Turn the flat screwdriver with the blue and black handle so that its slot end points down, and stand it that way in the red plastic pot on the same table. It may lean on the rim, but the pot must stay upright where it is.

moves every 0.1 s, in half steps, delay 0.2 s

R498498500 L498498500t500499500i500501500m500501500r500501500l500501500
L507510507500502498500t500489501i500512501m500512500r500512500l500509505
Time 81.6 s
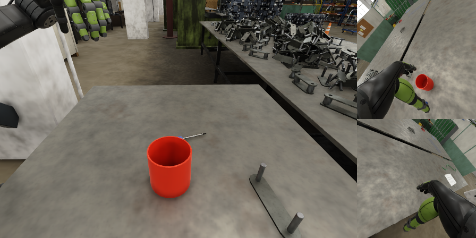C534 R387523246500600500573500431096t515488623i521606624m504606625r487607622l472604602e309497219 L448514351500600500428500569096t515512623i521394624m504394625r487393622l472396602e391507416

L521530520503504496500i500513501r500512500l500508504
L533552532505508493500t500486501i500513500m500512500r500512500
L538566537506512491500t500487500i500512500m500512500r500512500l501511503e508562514
L538574535506512489500t500487500i500511500m500512500r500512500l500509502e480528523
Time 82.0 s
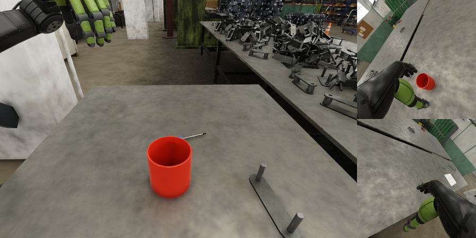C534 R387523246500600500573501431096t515488623i521606624m504606625r487607622l472604602e309497219 L453521355502600502430500571078t515500624i521408625m504406625r487405622l472406607e394515417

L536578535508512489500t500495500i500505500m500505500r500505500l500505501e465504526
L534582535508512489500t500496500i500503500m500505500r500505500l499500499
L534582535508512489500t500493500i500504500m500502500l499499498
L534584535508512489500t500501500i500501500m500501500l499498498
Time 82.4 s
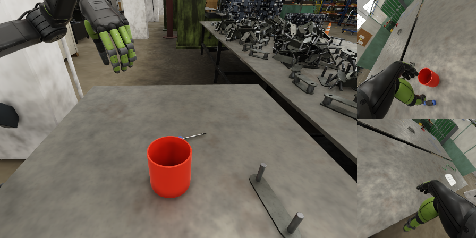C534 R387523246500600500573500431096t515488623i521606624m504606625r487607622l472604602e309497219 L462538363510599506437502578058t515490624i521418625m504416625r488416622l473417611e389519422

L535586533508512489500t500492500i500505500m500503500l499500498
L535584533506512489500t500502500i500499500m500501500
L533586530506512489500
L531584530506512489500
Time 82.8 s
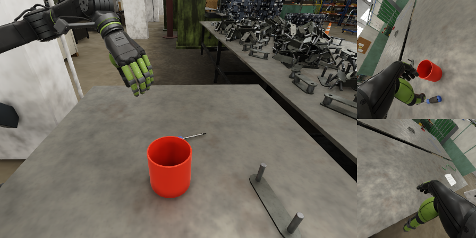C534 R387523246500600500573500431096t515488623i521606624m504606625r487607622l472604602e309497219 L470557371518598510445502583049t515484625i521422625m504419625r488419622l472417609e386520424

L531586528508512489500
L531586528508512489500
L530588528506512489500
L528580527506510489500
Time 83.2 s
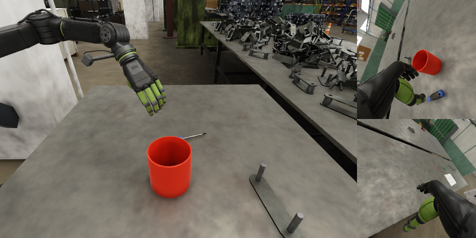C534 R387523246500600500573500431096t515488623i521606624m504606625r487607622l472604602e309497219 L478576377526596513453501588054t515488624i521419625m504419625r488419622l472417609e387523423

R496498499 L524574525506510491500
L519564520505508493500
L516552515503506494500
L508532510
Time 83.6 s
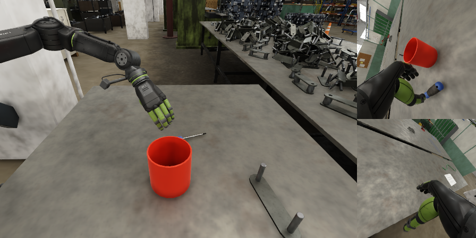C534 R387523246500600500573500431096t515488623i521606624m504606625r487607622l472604602e309497218 L484593383533593515459500591054t515488624i521419625m504419625r488419622l472417609e391527421

L503512505
hold
L498496498
hold
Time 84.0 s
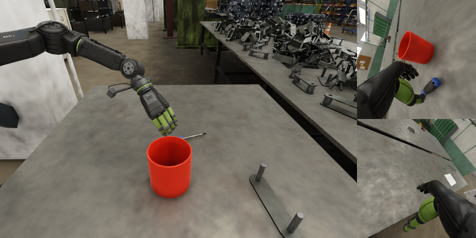C534 R387523246500600500573500431096t515488623i521606624m504606625r487607622l472604602e309497218 L485598384535593515460500592054t515488624i521419625m504419625r488419622l472417609e393529420

hold
hold
hold
L496496499
L494494499
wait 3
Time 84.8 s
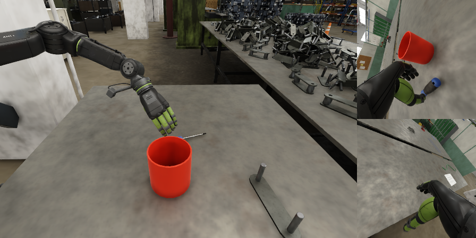C534 R387523246500600500573500431096t515488623i521606624m504606625r487607622l472604602e309497218 L485597384535593515460500592054t515488624i521419625m504419625r488419622l472417609e393528421

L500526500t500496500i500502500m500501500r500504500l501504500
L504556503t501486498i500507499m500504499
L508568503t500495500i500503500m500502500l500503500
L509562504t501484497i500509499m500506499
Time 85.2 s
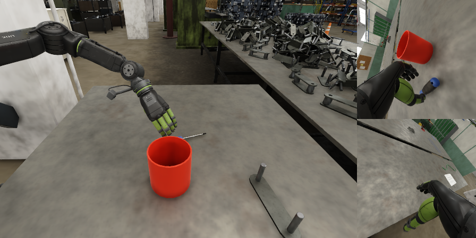C534 R387523246500600500573500431096t515488623i521606624m504606625r487607622l472604602e309497218 L485603385535593515460500592047t515483624i521422625m504420625r488421622l473420609e395530419

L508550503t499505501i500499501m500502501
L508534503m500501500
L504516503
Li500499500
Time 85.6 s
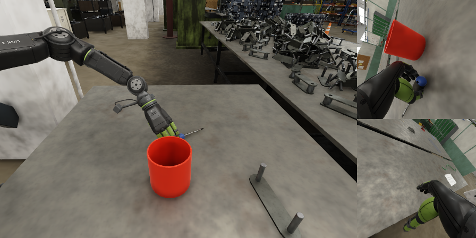C534 R387523246500600500573500431096t515488623i521606624m504606625r487607622l472604602e309497218 L488615386535593515461500592041t515480624i521424626m504424625r488422622l472421609e399534416

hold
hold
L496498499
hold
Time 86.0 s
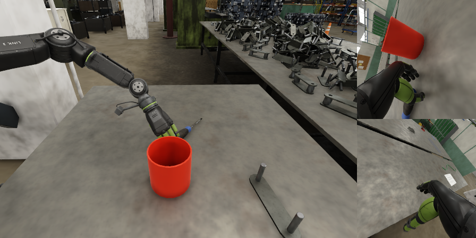C534 R387523246500600500573500431096t515488623i521606624m504606625r487607622l472604602e309497218 L488616386535593515460500592045t515483625i521424626m504423625r488422622l472421609e400534415

L498488500
L502462502
L505442507500496500500
L514446515500484500500
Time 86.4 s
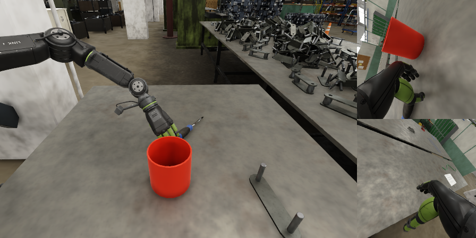C534 R387523246500600500573501431096t515488623i521606624m504606625r487607622l472604602e309497218 L488613386535593515460500592045t515483625i521424626m504423625r488422622l472421609e399533416

L525462521500472500500
L530478524500466500500
L530490526500464500500
L530496526500464500500
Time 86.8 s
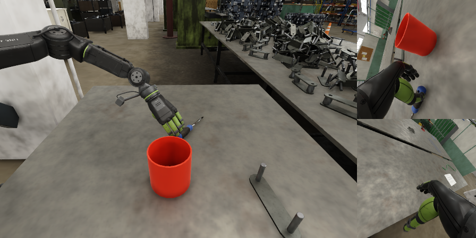C534 R387523246500600500573500431096t515488623i521606624m504606625r487607622l472604602e309497218 L493605391531593521445500584045t515483625i521424626m504423625r488422622l472421609e398532416

L530502524500464500500
L526508523500466500500
L523516520500470498500
L519528518500480498500
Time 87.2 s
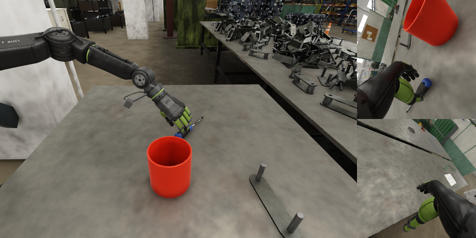C534 R387523246500600500573500431096t515488623i521606624m504606625r487607622l472604602e309497218 L500606396524593528425500566045t515483625i521424626m504423625r488422622l472421609e402533413

L512540510500490500500
L505540505
L500530502
L498512500
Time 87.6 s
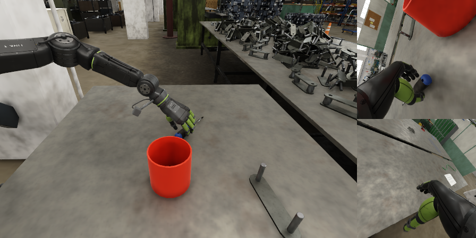C534 R387523246500600500573500431096t515488623i521606624m504606625r487607622l472604602e309497218 L503614399522593530419500559045t515483625i521424626m504423625r488422622l472421609e406537409

hold
L496496499
hold
L496496499500498500500t500491500i500509500m500508500r500508500l500510500
Lt500487500i500513500m500512500r500512500l500513500
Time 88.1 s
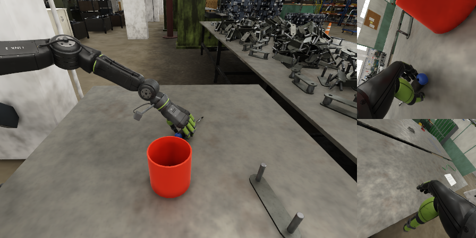C534 R387523246500600500573500431096t515488623i521606624m504606625r487607622l472604602e309497218 L503616399522593530419500559045t515483625i521424626m504423625r488422622l472421609e406538409

Lt500488500i500513500m500512500r500512500l500513500
Lt500499500m500505500r500505500l501505500
Lt501490497i500505498m500501499r500504500l501503500
Lt503476492i499510496m500503498
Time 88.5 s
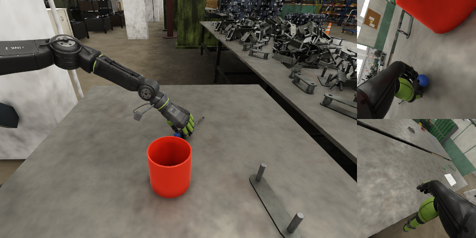C534 R387523246500600500573501431096t515488623i521606624m504606625r487607622l472604602e309497218 L503616399522593530419500558029t514477625i521434626m504433626r488435622l472435609e406538409

Lt504464486i499515494m500506497l500501500
Li499517494m500508497r501506498
L496492499i499520493m500510496r501507497l500501500
L496474497500502500500t503469488i499521493m501511496
